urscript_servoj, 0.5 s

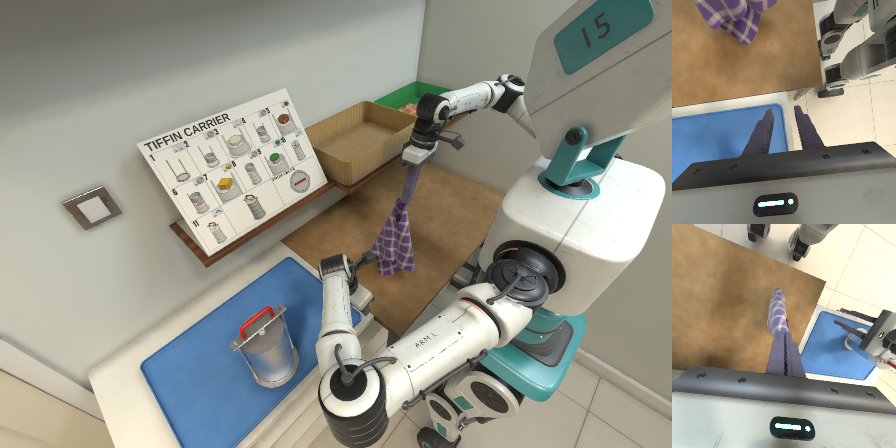R joints 109 18 -86 99 -72 85 -108, 404 19 329, 4 18 -98, -18 97 17, 2. L joints 91 79 -108 121 -84 63 -52, 352 279 115, 0 -32 -95, -100 -1 0, 39. Torso joints 401. Base. Camera 30 641 900, 54 -49 -69, -70 -71 -5
servoj([1.8989, 0.3223, -1.5094, 1.7266, -1.2503, 1.4921, -1.8825]) # right
rq_move(251) # right
servoj([1.5920, 1.3851, -1.8933, 2.1127, -1.4650, 1.1027, -0.9113]) # left
rq_move(178) # left
set_torso([0.401])
set_base([0.000, 0.000, 0.0000])

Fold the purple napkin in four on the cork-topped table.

servoj([1.8126, 0.5172, -1.5532, 1.8877, -1.3177, 1.4573, -1.9332]) # right
rq_move(249) # right
servoj([1.5923, 1.3849, -1.8931, 2.1133, -1.4658, 1.1036, -0.9100]) # left
